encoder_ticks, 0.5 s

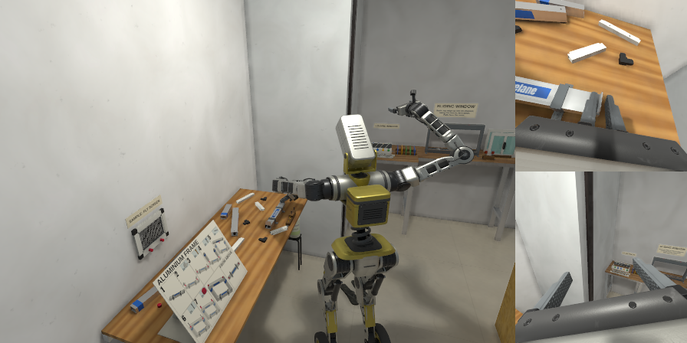R joints 32 117 29 111 -89 62 26, 356 -363 679, 99 -9 -7, -7 -96 26, 110. L joints 74 29 -101 78 -146 92 121, 567 292 47, 38 67 -64, 88 -48 2, 16. Torso joints 413. Base. Camera -1280 619 1061, 92 -8 -39, -12 -99 -6
2416,3382,2377,3315,1039,2754,2341,110,2888,2383,902,2934,389,3099,3429,16,413,0,0,2048

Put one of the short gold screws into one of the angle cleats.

2416,3382,2377,3315,1039,2754,2341,110,2942,2442,922,3040,425,3132,3363,21,413,0,0,2048
